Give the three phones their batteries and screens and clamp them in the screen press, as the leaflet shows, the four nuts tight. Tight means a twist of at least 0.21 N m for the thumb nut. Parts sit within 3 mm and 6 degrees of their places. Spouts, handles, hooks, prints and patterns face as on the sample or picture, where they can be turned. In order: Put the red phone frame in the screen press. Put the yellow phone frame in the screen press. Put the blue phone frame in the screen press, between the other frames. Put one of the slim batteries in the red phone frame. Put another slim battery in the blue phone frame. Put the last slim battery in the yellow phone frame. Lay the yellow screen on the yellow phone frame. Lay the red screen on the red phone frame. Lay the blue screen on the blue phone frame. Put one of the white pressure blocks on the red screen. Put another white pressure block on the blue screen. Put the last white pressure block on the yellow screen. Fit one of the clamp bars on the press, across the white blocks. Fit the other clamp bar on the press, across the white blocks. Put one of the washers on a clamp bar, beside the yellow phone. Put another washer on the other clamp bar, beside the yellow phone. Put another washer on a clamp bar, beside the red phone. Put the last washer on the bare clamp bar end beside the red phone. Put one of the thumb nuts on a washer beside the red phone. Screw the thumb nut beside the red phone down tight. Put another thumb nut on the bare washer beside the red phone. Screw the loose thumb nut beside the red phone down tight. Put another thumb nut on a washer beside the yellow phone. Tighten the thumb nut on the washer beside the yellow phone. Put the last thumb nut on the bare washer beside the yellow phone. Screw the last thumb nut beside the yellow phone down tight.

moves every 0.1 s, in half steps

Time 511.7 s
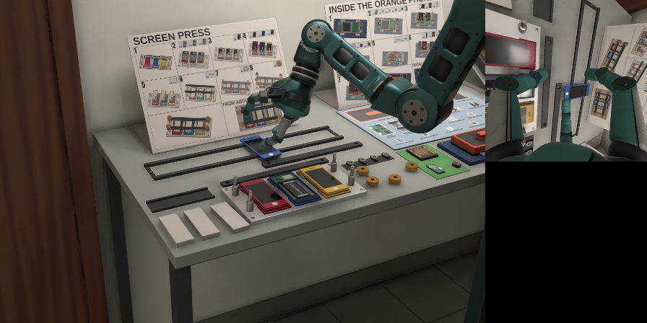C527 R513651584452582529499466594068t500458653i537521652m464521653e589620542

B526498419
B526498419
B526498419
B525498421
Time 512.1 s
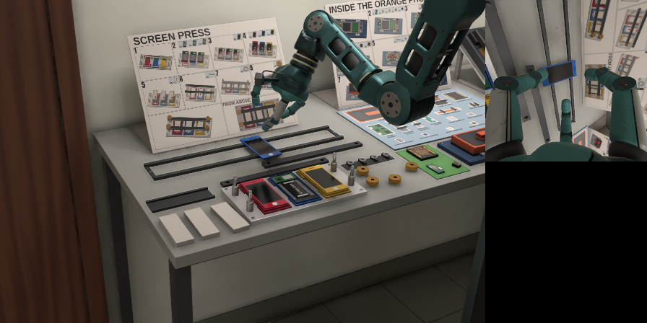C527 R517651606459583539519466592068t500458653i537521652m464521653e582620550

B524498424
B523498428
B521498435
B519499441
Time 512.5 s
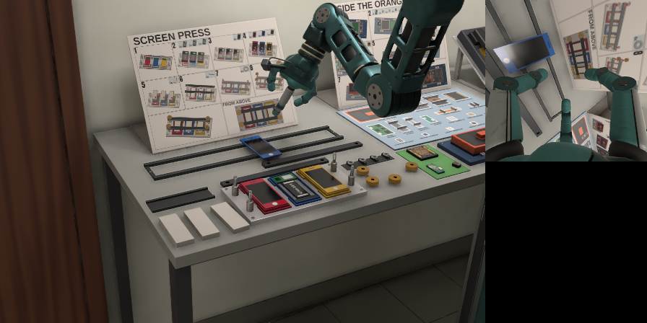C527 R527651629469583547540466585068t500458653i537521652m464521653e577620559

B516499450
B513499459
B510499468
R500498498 B507499479
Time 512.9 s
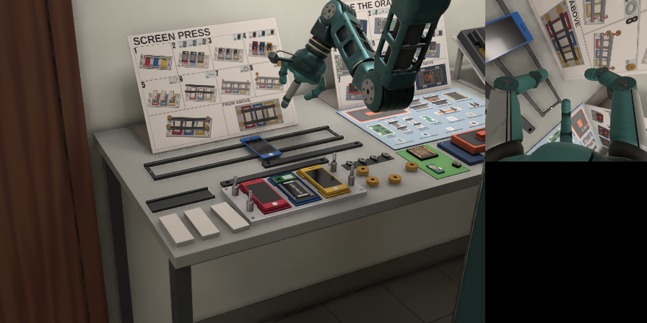C527 R534651639475583550549466580068t500458653i537521652m464521653e576620565

B503499489
hold
R499500498
hold
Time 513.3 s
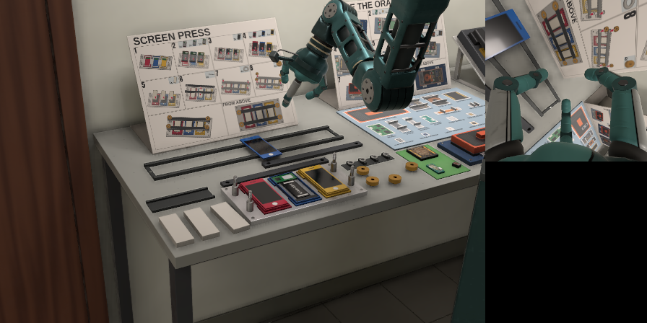C527 R534651640475582551550466580068t500458653i537521652m464521653e575620565

hold
R500500500
hold
hold
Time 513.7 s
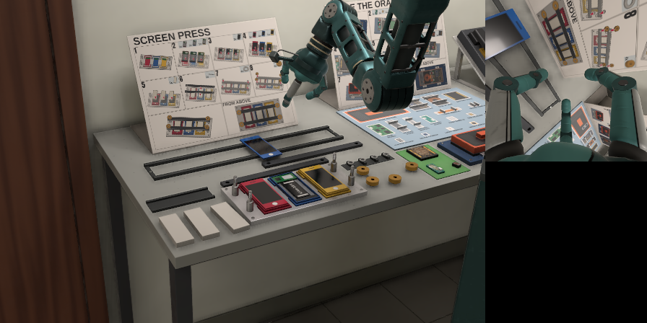C527 R534651640475583551550466580068t500458653i537521652m464521653e575620565

R491504498496500499500t500496500i503502500m496502500
R481508497491502496500
R468514496484502494500t500496500
R459520494478502489500
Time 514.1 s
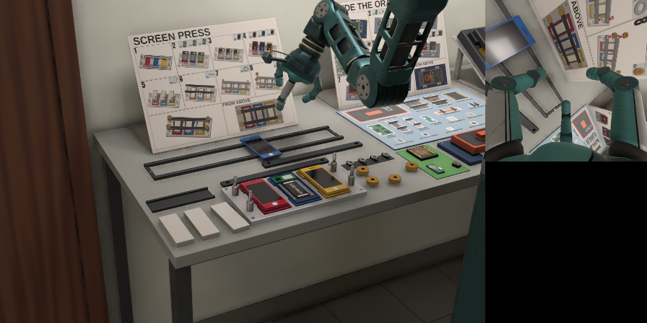C527 R531653639478586546550470581074t500454653i539523652m461523653e573619568

R451522488474502488500
R450524483470504487500
R448528477470504487500
R447532473470504487500
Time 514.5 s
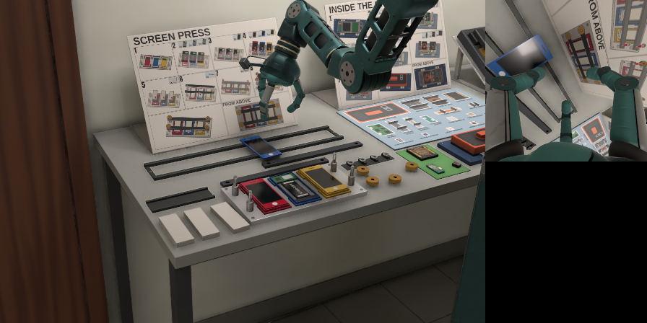C527 R519660635488596525550484585076t500454653i540523652m460523653e565614577

R450538468470504487500
R453542463472504487500
R461544463474504488500
R470542465479502491500
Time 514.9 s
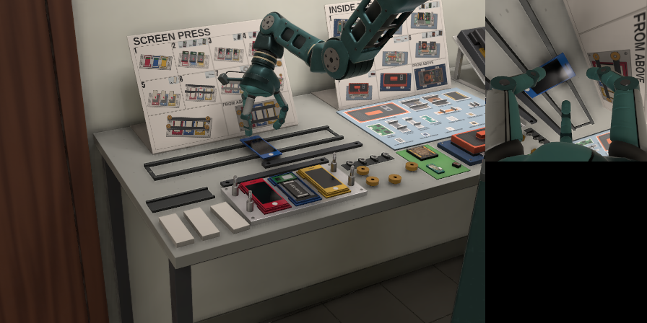C527 R510669627498600505552497585076t500454653i540523652m460523653e557608583

R483532474486500495500
R492520486493500498500
R498510494
hold
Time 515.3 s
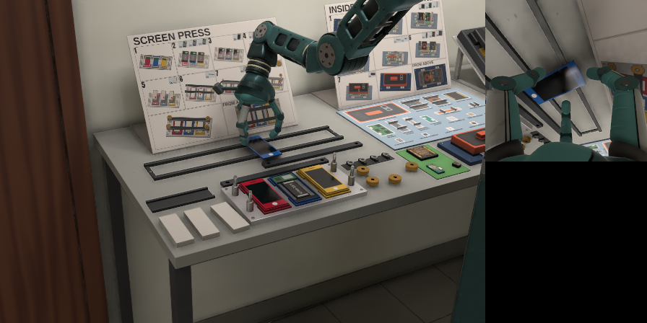C527 R509673624500600500552500586076t500454653i540523652m460523653e554606584

hold
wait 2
R502514499
R504526501500502500500
R502526501
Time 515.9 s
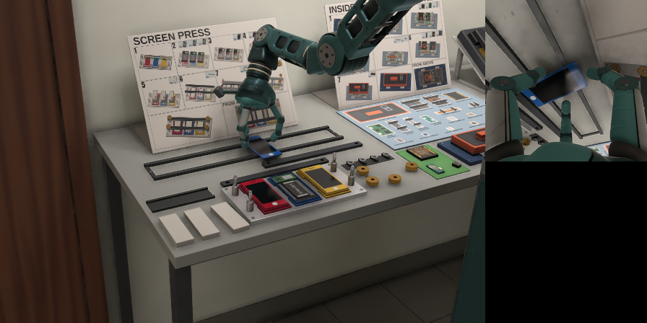C527 R509675623500600500552500585076t500454653i540523652m460523653e554606584

R501520502
hold
hold
R499500498
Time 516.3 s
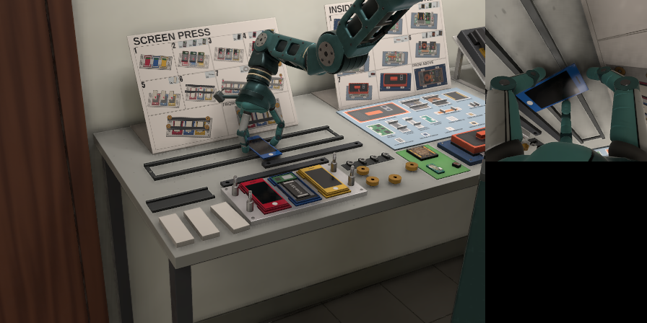C527 R509678624500600500553500585076t500454653i540523652m460523653e554605585

hold
hold
hold
Rt500506500i495497500m505497500
Rt500511500i491495500m510494500
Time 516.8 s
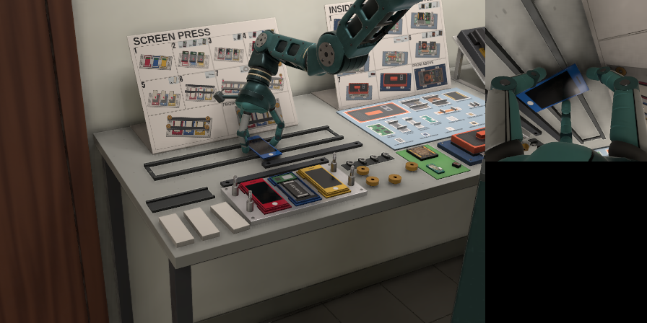C527 R509678624500600500553500585071t500456653i538522652m462522653e554606585

Rt500504499i496498499m505497499
Rt500501500i499500500m501499500
Rt500502499i499499500m502499499
Rt500509499i492495499m508495498
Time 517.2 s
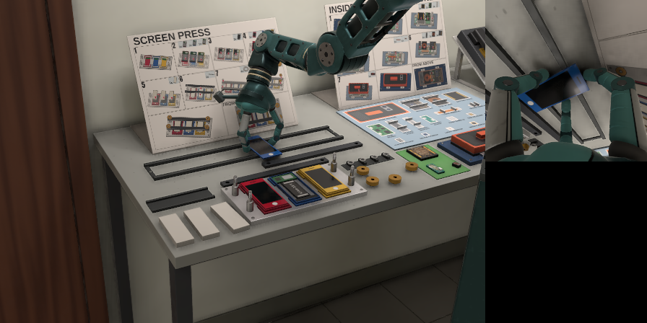C527 R509678624500600500553500585064t500460652i534520652m465520652e554606585

Rt500513497i486492496m515491496
Rt500514497i484491496m517490495
R501490498i486492496
R504474491
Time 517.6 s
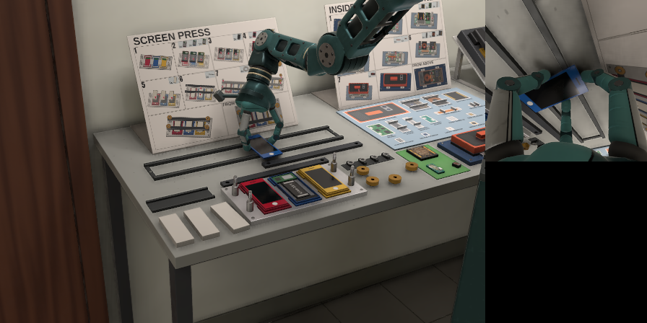C527 R509677623500600500552500585058t500462652i531518652m466519652e554606584

R509464471500504500500i488493496
R517466441500506500500m516490495
R529474416498508501500
R533482400498508501500
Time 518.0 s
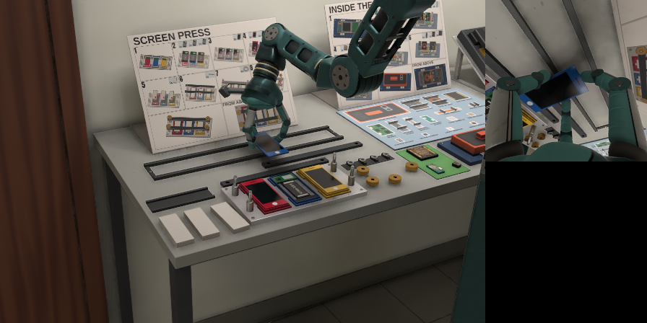C527 R513670610499600500556500583058t500462652i531518652m466519652e560614573

R535490393500508500500
R535496391499506498500
R535498391m516489495
R533500394m516489495
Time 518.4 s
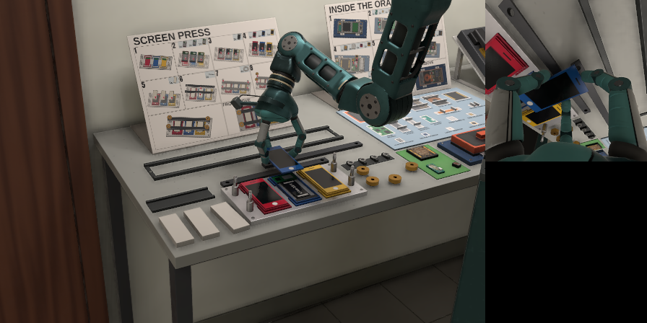C527 R521669587500600500559500581058t500462652i531518652m466519652e572622554

R532504402498498501500m516489495
R527506416500496500500m516489495
R520510437500496500500m516489495
R513512463498496501500m515489495
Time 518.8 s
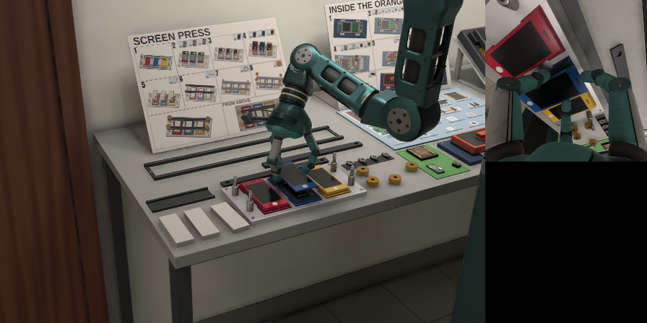C527 R526671571500600501557499582058t500462652i530518652m467519652e583624541

R506510484m515489495
R499506496m515488495
Rm515488495
R500500500m515488495
Rm515488495
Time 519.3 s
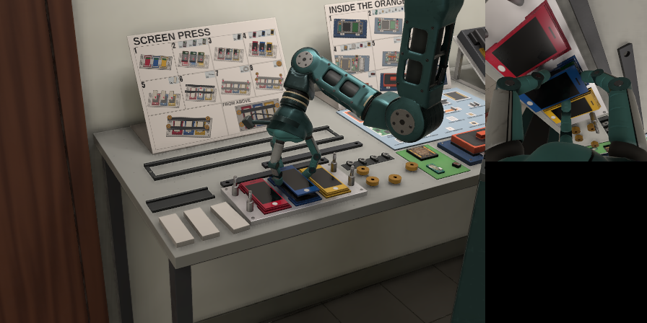C527 R526672570500600500557500582058t500462652i530518652m467519652e584624540

Rm515488495
Rm515488495
Rm515488495
Rm515487495
R500504500499500498500m515487495
R498510501m515487495
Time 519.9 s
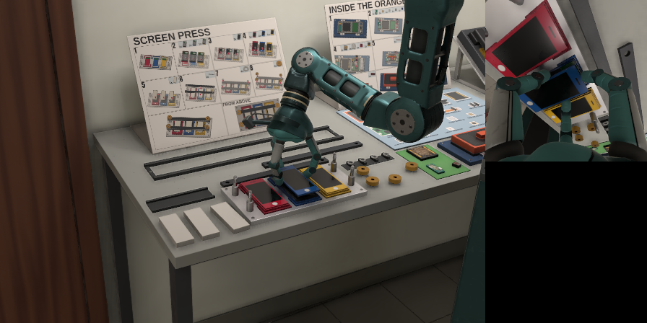C527 R526672570500600500557500582058t500462652i530518652m467519652e584624540

R498514501498500499500m515487495
R498512501i489494497m515487495
R500508500m515487495
Rm515487495
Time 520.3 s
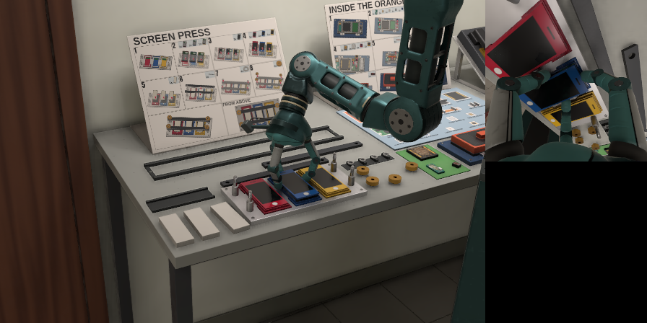C527 R526674570501600499557501582058t500462652i531518652m467519652e583624540

Rm514487495
Rt500513496m515487495
Rm515487495
Rm515486495
Rm514487495
Rm514487495
Ri490494497m514487495
Rt500506499i495497499m507493498
Rt500499500i499500500m501500500
Ri501500500m499500500
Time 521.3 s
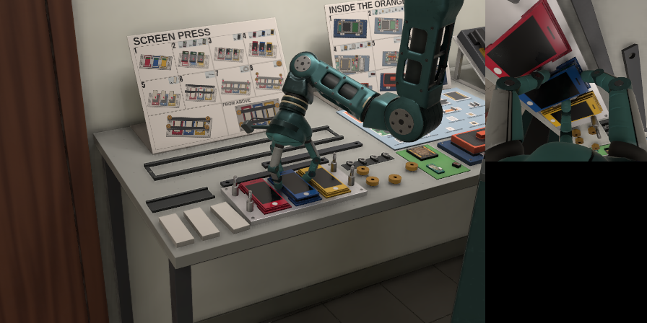C527 R526674570501600499557501582060t500461652i531518652m466520652e583624540

Rt500499500i501501500m499501500
Rt500499500i502501500m498501500
Rt500498500i502501500
Ri502501500
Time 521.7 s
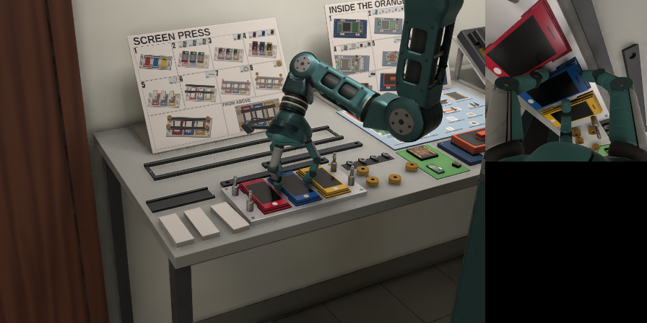C527 R526675570501600499557501582064t500459652i533519652m464521652e583624540

hold
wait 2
R500498500
R500494500
R500488500i501501500
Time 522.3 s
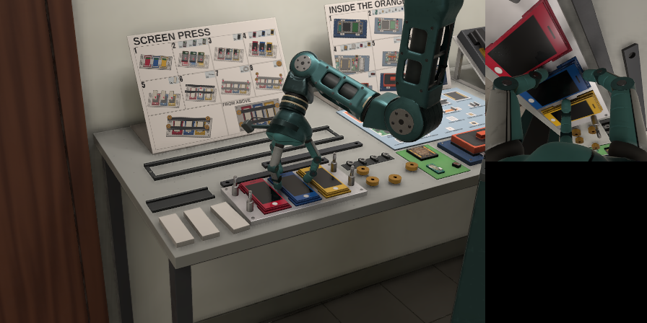C527 R526674570501600498557501582066t500458652i534520652m464521652e583624540

R500484500i502501500
R500484500i502501501
R498488501
R498492501
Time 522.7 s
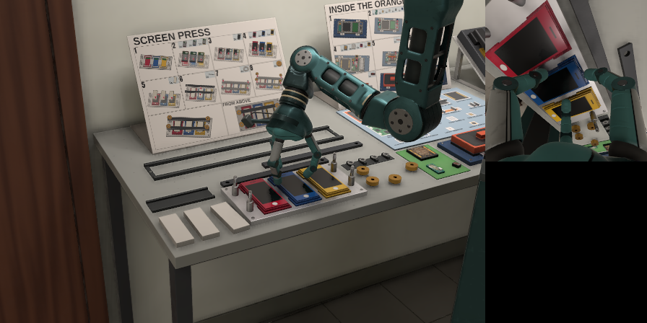C527 R526671570501600499557501582067t500458652i536521652m464521652e583624540

hold
hold
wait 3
R499486498t500494500i505503500m495503500
R495470495t500489500i510506500m490506500
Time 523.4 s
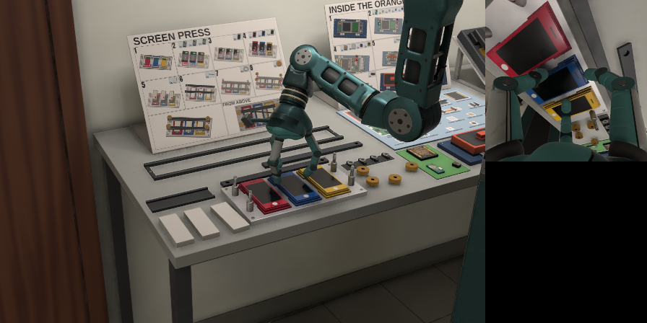C527 R526670570501600498557501582068t500458652i536521653m464521652e583624541

R478454481499504502500t500484500i514508500m486508500
R461450463497508505500t500482500i516509500m484509500
R444460445497512505500t500482500i516509500m484509500
R433474435498516507500t500483500i515509500m485509500
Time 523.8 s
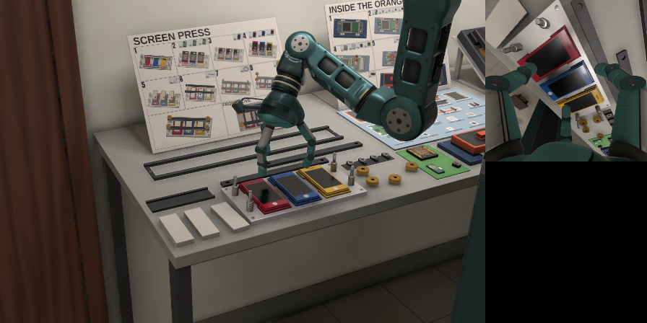C527 R518660563498600497561503579109t500436653i554531653m446531653e581624542

R427486431496520507500
R425494429494524508500
R425502429494528508500
R425510429494530508500
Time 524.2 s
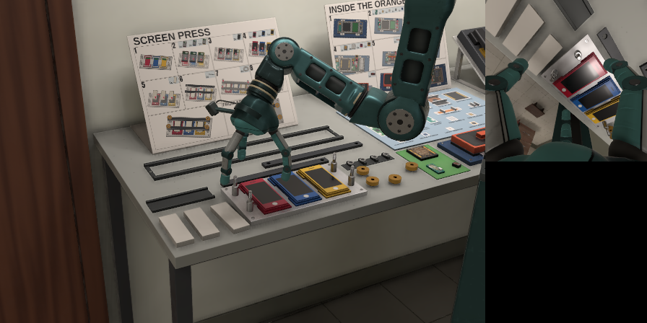C527 R505659550494600496571507570131t500426653i564537653m436537653e579624542

R425520431494530508500
R430530434494530508500
R447544450493524506500
R466552468495516505500
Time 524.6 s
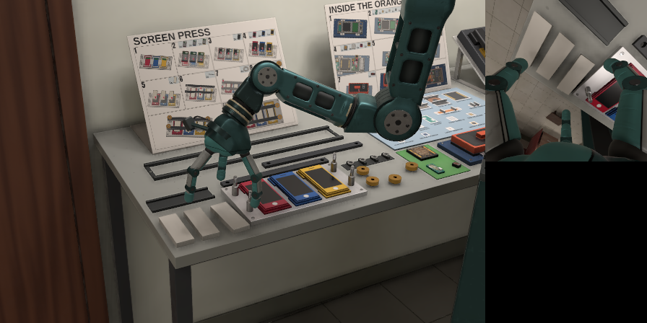C527 R489665534488599493585514552132t500425653i564537653m436537653e575623541

R484546486497510505500
R495530497
R501514502
hold
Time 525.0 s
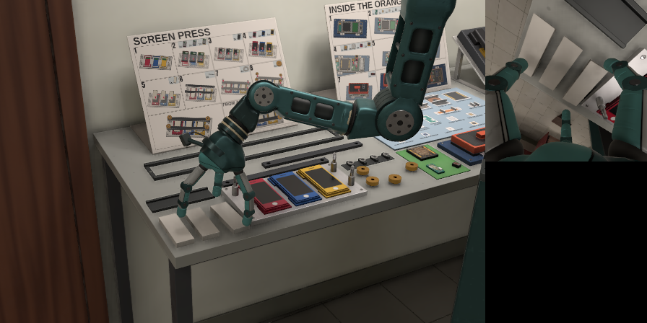C527 R487671532486599492586516548132t500425653i564537653m436537653e575623541

hold
hold
hold
R500514500
R500528500500498500500
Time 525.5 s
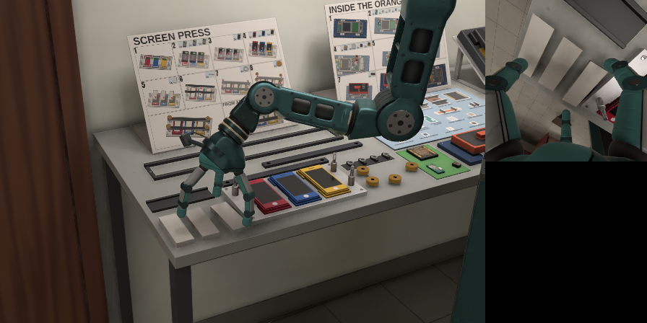C527 R486672533486599492586516548132t500425653i564537653m436537653e576623541

R500530500
R499520502
R500510500
hold
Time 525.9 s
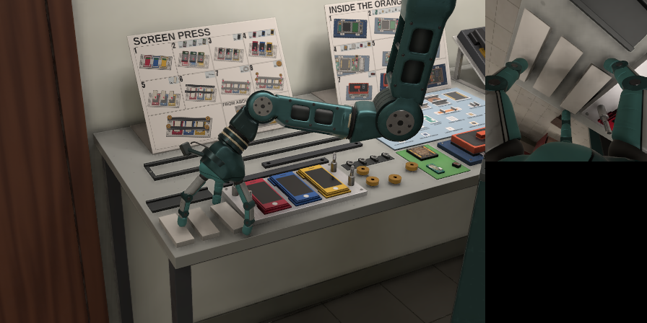C527 R486677533486599492586516548132t500425653i564537653m436537653e576623541

hold
R500502500
Rt500504500i499499500m502499500
Rt500507500i497498500m504498500
Rt500506500
R500502500500500500500i496498500m504498500
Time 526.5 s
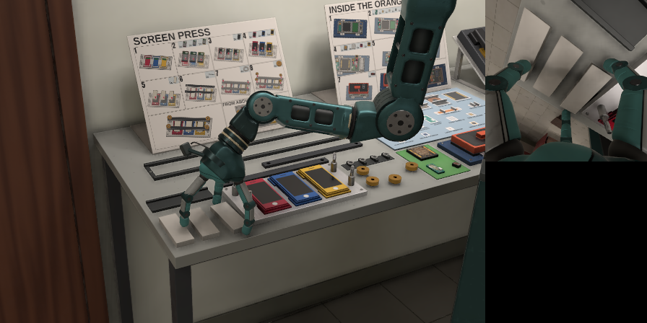C527 R487677533486599492586516548127t500430653i563537653m437536652e576623541

Ri496498500m504497500
Rt500501500i496498500
Rt500501500i496498500
Ri496498501m504497501
Rt500504500i491495501m509495501
Rt500507501i487493501m514492501
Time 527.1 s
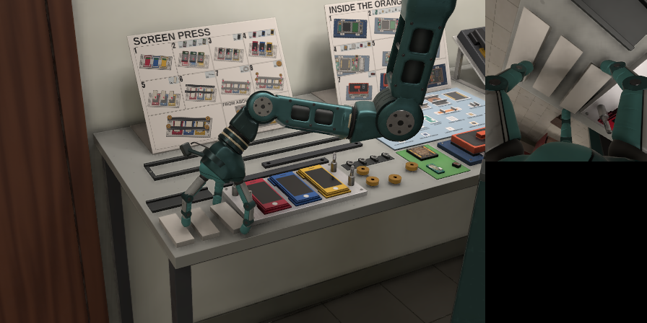C527 R487677533486599492586516548117t500435653i559534653m442534652e576623541

Rt500507501i487493501
hold
R498498501t500495499i499500500m500500501
R498484501m500500501
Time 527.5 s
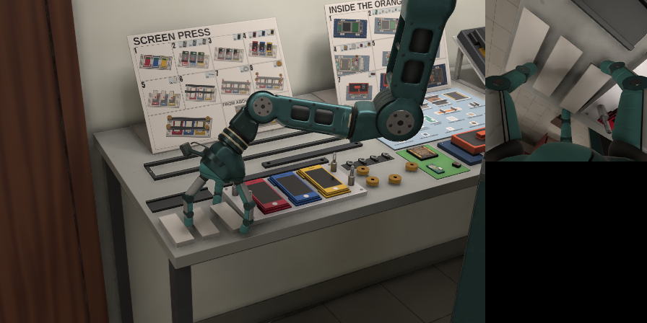C527 R487677533487599492586516548116t500437653i559534652m441534653e576623541

R500466500m501500500
R503444503i498499500
R508430508
R520424520
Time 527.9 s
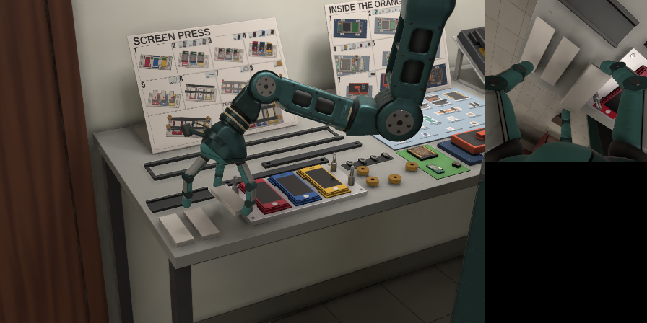C527 R488664534486599492586516548119t500434652i559534652m441534652e575623541

R532430535500502500500m503498500
R547450550500504500500i497498500
R557474559501506498500
R559506559501506498500
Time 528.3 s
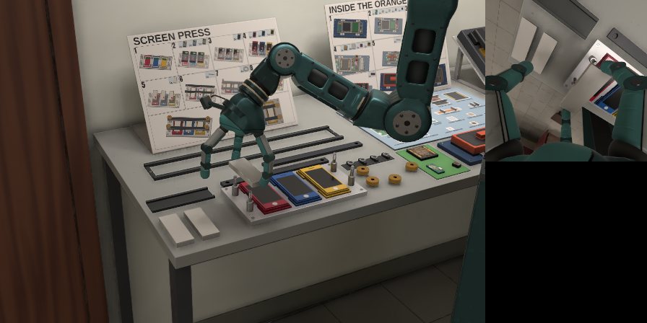C527 R496656543486599493587516546118t500434652i559534652m441534652e581624541

R554534554499506498500m503498501
R537552538500506500500i496498501m504498501
R520556520
R508546506
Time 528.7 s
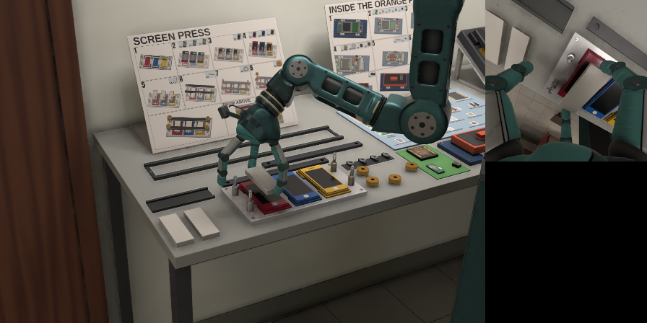C527 R505666551485599493589516543118t500434652i559534652m441534652e589623538

R501528502
R500512500m505497501
Ri495497501
hold
hold
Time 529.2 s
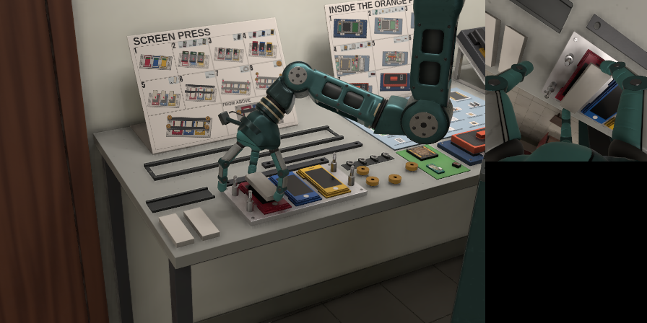C527 R505668551485599493589516543118t500434652i559534652m442534653e590623538

hold
R501508502499500498500m505497500
R502516501
R502516501i494497501m506497500
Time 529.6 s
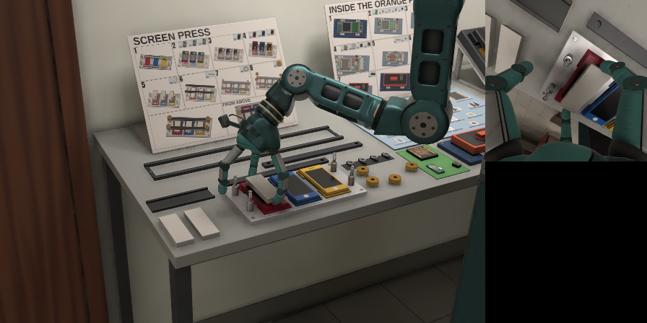C527 R505670551486599493589515543118t500434652i559534652m442534652e589623538

R502512499
hold
R500502500
hold
Ri493496501m506497501
hold
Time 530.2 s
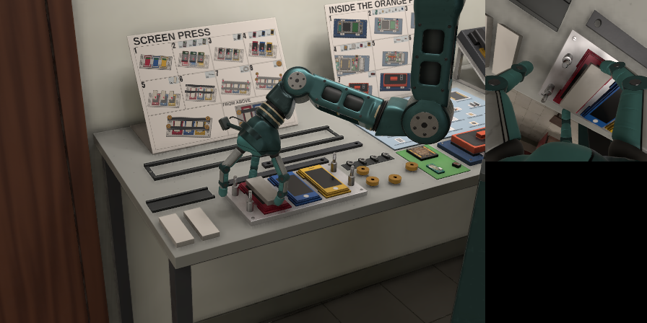C527 R505671551486599493589515543118t500434652i558534652m442534652e590623538

hold
Rt500494500i499499501m501500502
Rt500493500i500500501m499501502
Ri501501501m498501502
Ri502501501m498501501
Ri503502500
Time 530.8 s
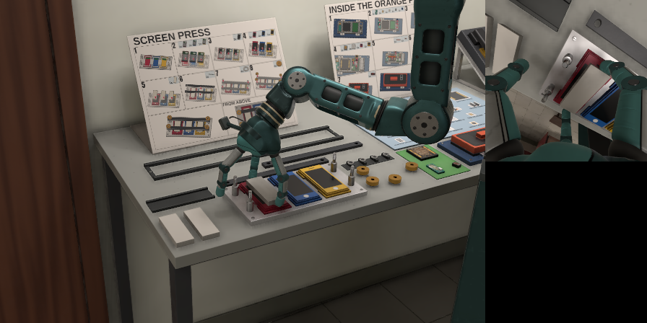C527 R505671551486599494589515543125t500427652i559534653m439535654e590623538

Ri504502500m498501499
Ri504502500
Ri503502499
Rm499501499
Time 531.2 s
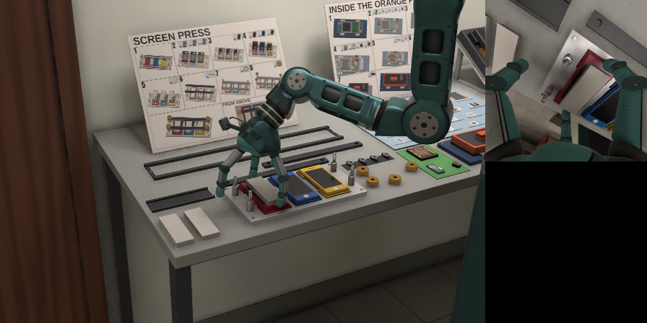C527 R505672551486599493589515543129t500427652i563537653m437536653e590623538

hold
R500498500
R500494500
R500488500
R500482500
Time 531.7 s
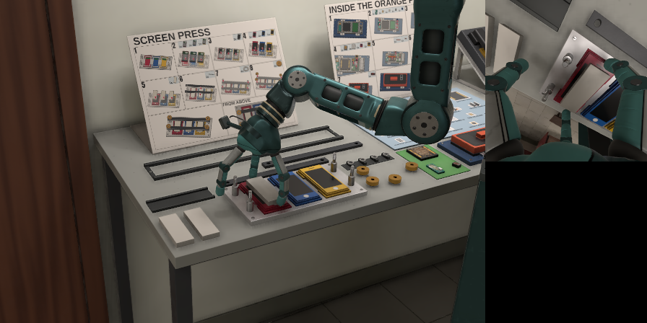C527 R505670551486599493589515543130t500427652i564537652m437536653e590623538

R500482500i499500500
R500488500
R500494500
hold
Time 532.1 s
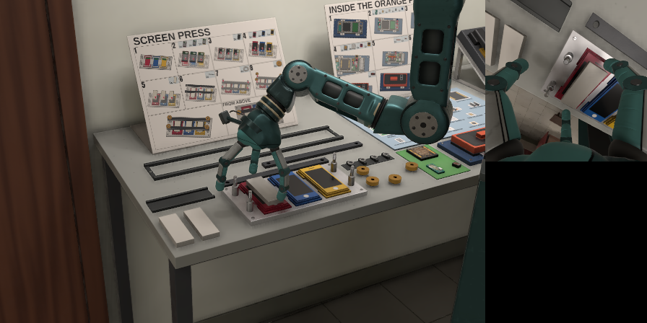C527 R505668551486599493589515543130t500427652i563537652m437536653e589623538

hold
hold
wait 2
R498486499t500499500i501501500m499501500
R492472494
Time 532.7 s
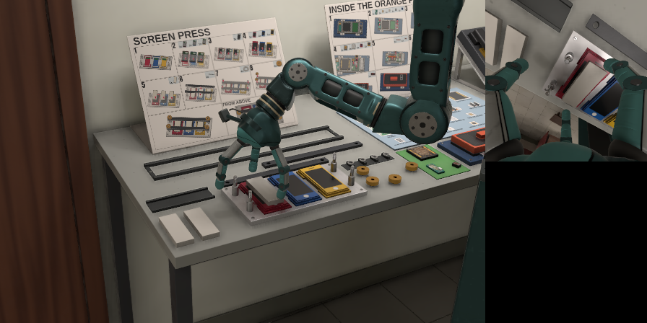C527 R505666551486599493589515543131t500426652i564537652m436537653e589623538

R472464481500498500500
R452464467
R436474453500498500500
R425486446500498500500
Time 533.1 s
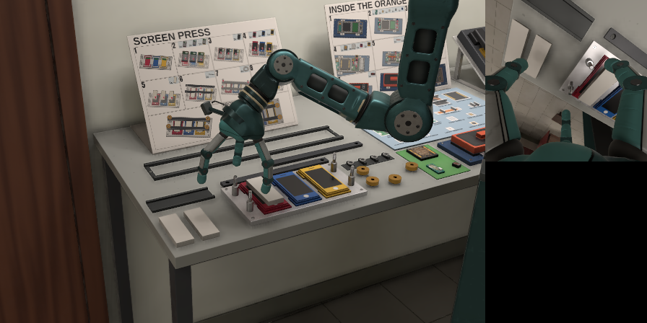C527 R494660544486599493588515544132t500426652i564537652m436537653e581624541

R420498443
R420506443
R425516444501502502500
R430528448
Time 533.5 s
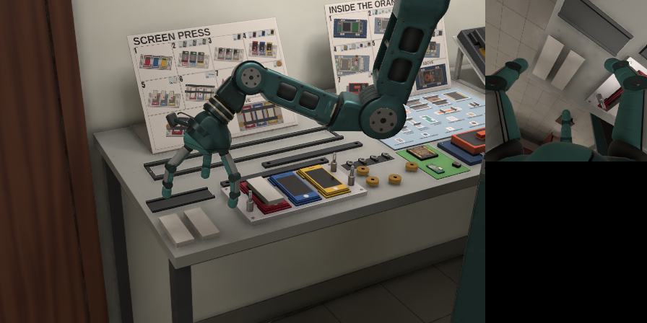C527 R478662532486599494589515544132t500426652i564537652m436537653e567622541

R448542462499502502500
R467550478498502501500
R487542491
R497526497
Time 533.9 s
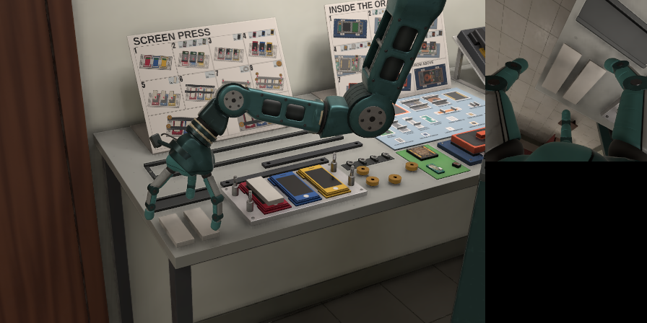C527 R472670527487599493589515543132t500426652i564537652m436537653e561621540

R502512499
hold
hold
hold
hold
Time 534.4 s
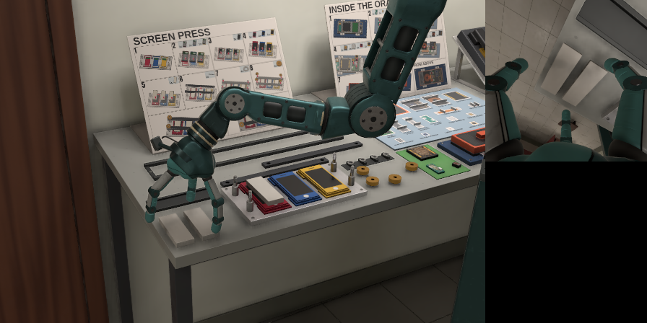C527 R472671527486599493589515543132t500426652i564537652m436537653e561621540

R500514500
R500528500
R500528500
R500520500
